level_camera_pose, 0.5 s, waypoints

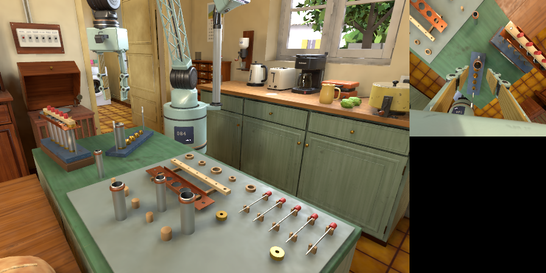R -357 173 972, 0 100 0, -98 0 20, 60. Base. Camera 426, 0 34 94, 100 0 0
R411543493500600500402500520060 B500500500

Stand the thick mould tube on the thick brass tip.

B532529557
